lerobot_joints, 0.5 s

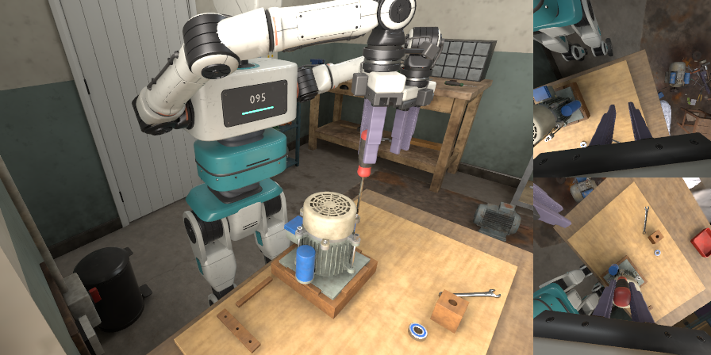R joints 123 -6 -100 57 -55 97 9, 462 64 336, 0 0 -100, 81 -59 0, 29. L joints 120 61 -100 110 110 -101 50, 400 289 270, 0 0 -100, 0 100 0, 30. Torso joints 388. Base. Camera 808 -420 597, -73 49 -49, 57 82 -2
{"right_j1.pos": 122.9, "right_j2.pos": -5.9, "right_j3.pos": -100.2, "right_j4.pos": 57.1, "right_j5.pos": -55.3, "right_j6.pos": 97.1, "right_j7.pos": 8.6, "right_grip.pos": 22, "left_j1.pos": 120.3, "left_j2.pos": 60.6, "left_j3.pos": -99.6, "left_j4.pos": 110.1, "left_j5.pos": 109.8, "left_j6.pos": -100.9, "left_j7.pos": 49.9, "left_grip.pos": 23, "t1.pos": 388.5, "forward.pos": 0.0, "left.pos": 0.0, "turn_left.pos": 0.0}

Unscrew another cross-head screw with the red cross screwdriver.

{"right_j1.pos": 127.4, "right_j2.pos": -6.7, "right_j3.pos": -108.5, "right_j4.pos": 57.5, "right_j5.pos": -47.1, "right_j6.pos": 93.2, "right_j7.pos": 65.4, "right_grip.pos": 0, "left_j1.pos": 120.2, "left_j2.pos": 60.7, "left_j3.pos": -99.6, "left_j4.pos": 110.3, "left_j5.pos": 109.7, "left_j6.pos": -100.8, "left_j7.pos": 49.9, "left_grip.pos": 23, "t1.pos": 389.8, "forward.pos": 0.0, "left.pos": 0.0, "turn_left.pos": 0.0}
